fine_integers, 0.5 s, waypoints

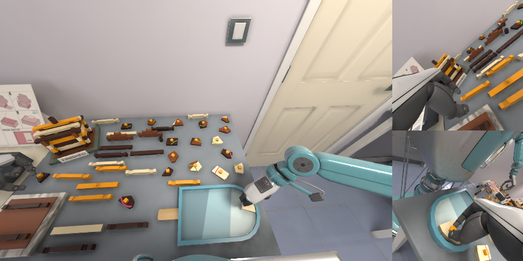R 276 -200 47, 0 0 -100, -28 96 0, 2, tips 16 34 125, 16 59 126, 6 44 69. L 361 510 152, 0 0 -100, -100 -8 0, 18, tips 15 -24 124, 16 -69 125, 6 -44 75. Base. Head -4 46. Camera 153 -6 551, 69 -5 -72, -7 -100 0
27591,-20037,4709,-4386,31066,-14,243,1551,3399,12495,1564,5900,12562,629,4385,6860,36073,51023,15161,23074,-21264,2,1762,1543,-2378,12428,1565,-6929,12519,622,-4351,7467,0,0,0,-705,8073

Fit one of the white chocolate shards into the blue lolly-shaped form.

27863,-20309,4292,-4387,31055,-13,0,1619,3941,12368,1661,5520,12466,622,4372,6911,36072,51023,15162,23075,-21264,1,1757,1528,-2429,12395,1522,-6881,12502,618,-4351,7490,-16,-11,0,-703,8073
